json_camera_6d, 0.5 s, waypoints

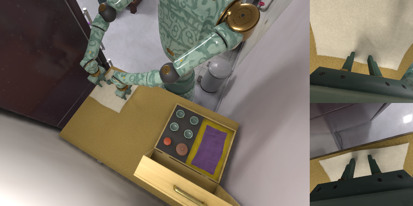R -362 -140 1004, 3 38 92, 50 -81 32, 38. L -186 -50 962, 2 38 92, 51 -80 32, 39. Base. Camera 880, -2 -38 -93
{"right": {"position": [-0.362, -0.140, 1.004], "rotation": [-0.868, -0.448, 0.214, 0.496, -0.809, 0.317], "gripper": 0.038}, "left": {"position": [-0.186, -0.050, 0.962], "rotation": [-0.860, -0.463, 0.213, 0.509, -0.800, 0.317], "gripper": 0.039}, "base": [0.000, 0.000, 0.000]}

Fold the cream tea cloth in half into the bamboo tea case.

{"right": {"position": [-0.361, -0.139, 1.008], "rotation": [-0.868, -0.447, 0.215, 0.495, -0.809, 0.316], "gripper": 0.023}, "left": {"position": [-0.186, -0.049, 0.965], "rotation": [-0.864, -0.459, 0.209, 0.503, -0.803, 0.320], "gripper": 0.019}, "base": [0.000, 0.000, 0.000]}
